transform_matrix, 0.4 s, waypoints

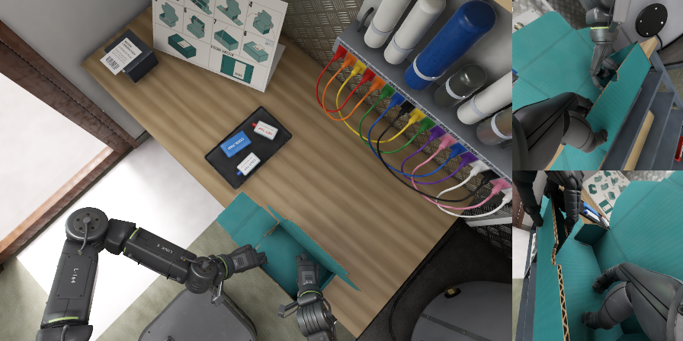R 537 -25 16, 5 0 -100, 72 69 4, 38, tips 12 14 105, 20 64 105, 6 64 105, -8 34 55, -18 33 50. L 460 94 37, 20 -11 -97, -87 44 -23, 15, tips 14 -31 102, 19 -69 106, 5 -49 103, -8 -33 50, -18 -33 44. Base. Camera 492 118 1059, 16 15 -98, 70 -72 0
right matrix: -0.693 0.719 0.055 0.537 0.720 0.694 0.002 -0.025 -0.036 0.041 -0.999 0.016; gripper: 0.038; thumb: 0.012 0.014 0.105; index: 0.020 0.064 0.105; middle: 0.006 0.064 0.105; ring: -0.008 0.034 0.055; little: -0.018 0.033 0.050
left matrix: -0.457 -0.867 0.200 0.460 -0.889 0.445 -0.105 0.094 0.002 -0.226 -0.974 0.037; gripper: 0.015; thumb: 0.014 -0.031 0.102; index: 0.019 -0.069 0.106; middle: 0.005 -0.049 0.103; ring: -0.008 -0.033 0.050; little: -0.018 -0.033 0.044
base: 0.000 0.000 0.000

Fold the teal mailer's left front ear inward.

right matrix: -0.689 0.722 0.064 0.537 0.724 0.689 0.017 -0.025 -0.032 0.058 -0.998 0.002; gripper: 0.036; thumb: 0.022 0.016 0.105; little: -0.017 0.033 0.050
left matrix: -0.457 -0.866 0.205 0.464 -0.889 0.446 -0.099 0.092 -0.006 -0.228 -0.974 0.041; gripper: 0.000; thumb: 0.014 -0.046 0.098; index: 0.019 -0.065 0.105; middle: 0.005 -0.044 0.102; ring: -0.008 -0.034 0.048; little: -0.018 -0.035 0.043
